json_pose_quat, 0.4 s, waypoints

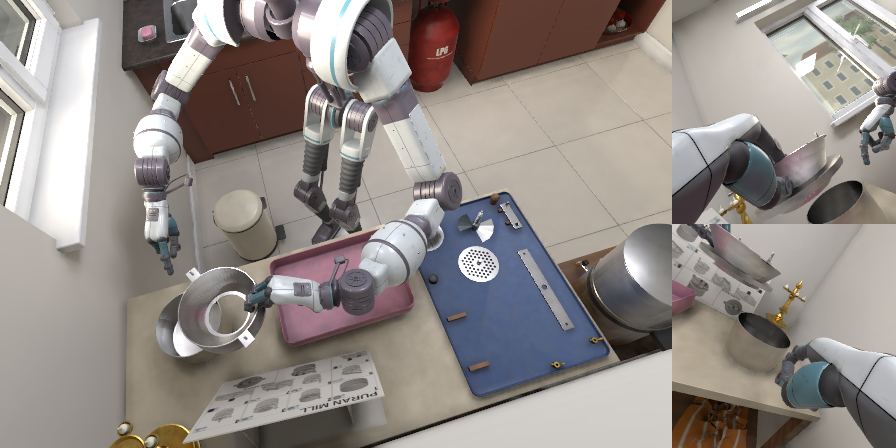R 656 -118 102, 22 13 -97, 83 50 26, 0, tips 45 96 117, 40 136 150, 8 50 80. L 658 279 239, 53 -61 -58, -37 45 -81, 0, tips 22 -49 152, 31 -67 154, 7 -68 154. Base. Camera 752 675 1113, -37 -35 -86, -56 83 -9
{"right": {"position": [0.656, -0.118, 0.102], "rotation": [0.062, 0.486, 0.864, 0.113], "gripper": 0.000, "thumb": [0.045, 0.096, 0.117], "index": [0.040, 0.136, 0.150], "middle": [0.008, 0.050, 0.080]}, "left": {"position": [0.658, 0.279, 0.239], "rotation": [0.165, -0.303, 0.836, -0.427], "gripper": 0.000, "thumb": [0.022, -0.049, 0.152], "index": [0.031, -0.067, 0.154], "middle": [0.007, -0.068, 0.154]}, "base": [0.000, 0.000, 0.000]}

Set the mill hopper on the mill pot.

{"right": {"rotation": [0.062, 0.486, 0.864, 0.114], "index": [0.040, 0.136, 0.149]}, "left": {"position": [0.733, 0.186, 0.200], "rotation": [0.129, -0.220, 0.861, -0.440], "thumb": [0.026, -0.079, 0.139], "index": [0.029, -0.045, 0.144], "middle": [0.007, -0.053, 0.145]}}
